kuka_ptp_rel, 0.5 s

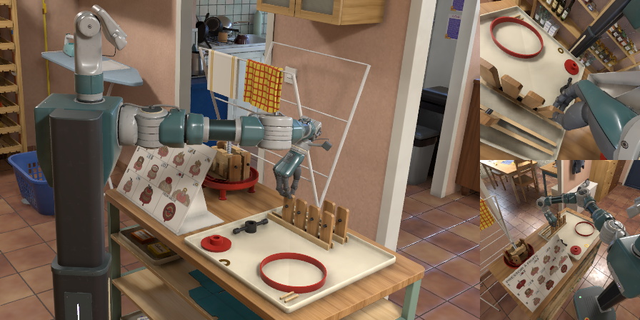R joints 94 89 -108 68 109 -103 -151, 308 -595 128, 9 -11 -99, -63 76 -14, 5, tips 15 37 124, 24 57 126, 6 57 124, -10 40 58, -21 39 53. Torso joints 751. Base. Camera -1501 -371 903, 94 -3 -35, -1 -100 5

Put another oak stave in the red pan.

PTP_REL {A1 2.73, A2 1.13, A3 4.00, A4 1.71, A5 -2.05, A6 -5.66, A7 2.55}
GRIP(0.0)
SET_ring({ring_x -0.4, ring_y 1.0, ring_z -0.7})
SET_little({little_x -0.5, little_y 1.1, little_z -0.7})
